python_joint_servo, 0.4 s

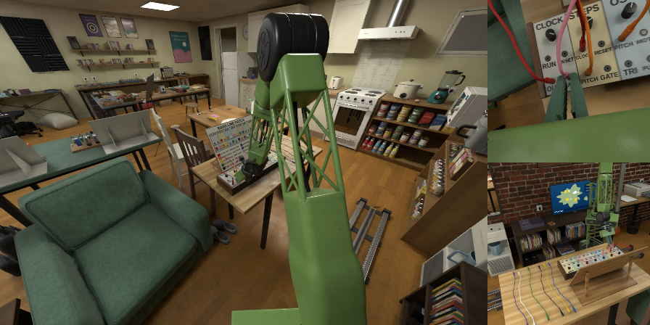R joints -11 32 130 130 22 -156, 748 203 870, 44 38 -81, 65 -76 0, 8. Torso joints 554. Base. Head -2 35. Camera 28 192 1493, 82 -3 -57, -3 -100 0
arm.servo_j([-0.190, 0.567, 2.270, 2.263, 0.381, -2.729])
arm.gripper.move(0.008)
torso.move(0.554)
base.move(0.000, 0.000, 0.000)
head.move(-0.033, 0.606)

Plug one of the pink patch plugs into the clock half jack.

arm.servo_j([-0.193, 0.578, 2.269, 2.281, 0.379, -2.745])
arm.gripper.move(0.000)
head.move(-0.035, 0.606)
